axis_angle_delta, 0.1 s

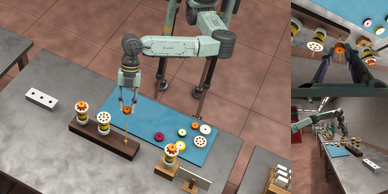R 813 -204 207, 49 9 -87, -17 99 0, 29. Base. Camera 1695 -48 1457, -60 -6 -80, -20 98 8

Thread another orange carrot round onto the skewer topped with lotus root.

position: 0.5 -3.6 2.3; rotation: -0.04 -0.04 -1.00 9.0; gripper: 2.6
base: 0.0 0.0 0.0
